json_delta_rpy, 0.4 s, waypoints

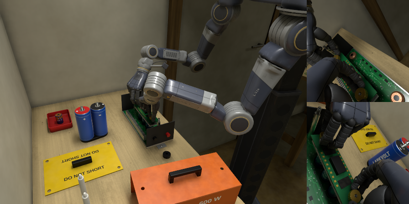R 481 -133 97, 0 0 -100, 63 78 0, 17, tips 15 31 124, 24 63 125, 6 63 125, -10 42 57, -22 41 52. L 439 5 97, 0 1 -100, -1 100 1, 18, tips 15 -30 124, 24 -63 125, 6 -63 125, -10 -42 57, -22 -41 52. Base. Camera 566 731 611, -15 -84 -51, -99 16 3

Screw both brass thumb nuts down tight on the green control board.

{"right": {"position": {"x": 0.4, "y": 1.4, "z": 0.6}, "rotation": {"roll": 0.1, "pitch": -0.4, "yaw": -51.1}, "grip": 0.02, "thumb": {"thumb_x": 2.0, "thumb_y": 13.1, "thumb_z": -3.9}, "index": {"index_x": -0.8, "index_y": -6.1, "index_z": -2.0}, "middle": {"middle_x": -0.9, "middle_y": -5.1, "middle_z": -2.0}, "ring": {"ring_x": 0.0, "ring_y": 0.8, "ring_z": -1.0}, "little": {"little_x": -0.2, "little_y": 0.5, "little_z": -1.0}}, "left": {"position": {"x": -0.6, "y": -0.8, "z": 0.0}, "rotation": {"roll": -0.4, "pitch": 0.0, "yaw": -51.0}, "grip": 0.03, "thumb": {"thumb_x": 1.1, "thumb_y": -16.9, "thumb_z": -5.2}, "index": {"index_x": -1.2, "index_y": 5.8, "index_z": -2.1}, "middle": {"middle_x": 0.0, "middle_y": 6.9, "middle_z": -2.2}, "ring": {"ring_x": -0.6, "ring_y": -1.7, "ring_z": -0.8}, "little": {"little_x": 0.4, "little_y": -0.1, "little_z": -0.2}}, "base": {"forward": 0.1, "left": 0.0, "turn_left": 0.0}}
